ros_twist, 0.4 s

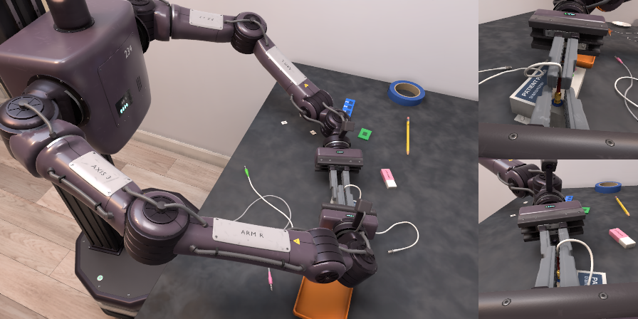R 667 -58 71, -6 97 -22, 100 6 0, 4. L 666 -49 45, 15 -96 -24, -99 -16 0, 15. Camera 546 -589 706, -16 66 -73, 97 23 0

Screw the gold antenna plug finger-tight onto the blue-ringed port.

right_twist: {linear: {x: 0.000, y: 0.000, z: 0.000}, angular: {x: 0.00, y: 0.00, z: 0.00}}
right_gripper: {position: 0.001}
left_twist: {linear: {x: -0.006, y: -0.003, z: 0.001}, angular: {x: 0.08, y: 0.02, z: 1.24}}
left_gripper: {position: 0.015}
